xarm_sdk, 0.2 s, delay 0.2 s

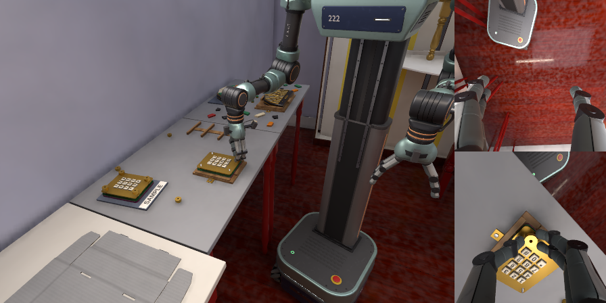R 366 -280 55, 1 1 -100, 44 90 1, 17, tips 0 -17 145, 12 17 146, -12 18 146. L 262 250 115, 0 0 -100, -21 98 0, 126, tips 0 75 145, 12 -74 147, -12 -74 147. Base. Camera 1011 319 621, -60 -60 -53, -68 73 -6
right.set_servo_cartesian([366.1, -280.3, 54.8, 179.5, 0.4, 154.1])
right.set_gripper_position(117)
right.move_thumb(0.0, -17.0, 145.2)
right.move_index(11.5, 16.9, 145.6)
right.move_middle(-11.5, 17.8, 146.0)
left.set_servo_cartesian([262.4, 249.7, 115.4, 179.9, 0.0, -167.8])
left.set_gripper_position(850)
left.move_thumb(0.0, 75.1, 145.4)
left.move_index(11.5, -74.1, 146.5)
left.move_middle(-11.5, -74.1, 146.5)
base.move(0.0, 0.0, 0.0)

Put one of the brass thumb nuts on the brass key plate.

right.set_servo_cartesian([366.4, -279.2, 55.1, 179.7, 0.6, 207.3])
right.set_gripper_position(97)
right.move_thumb(0.0, -14.8, 144.5)
right.move_index(11.5, 16.8, 145.7)
right.move_middle(-11.5, 18.0, 146.1)
left.set_servo_cartesian([262.6, 249.8, 115.3, 179.9, 0.0, -167.8])
base.move(0.0, 0.1, 0.0)
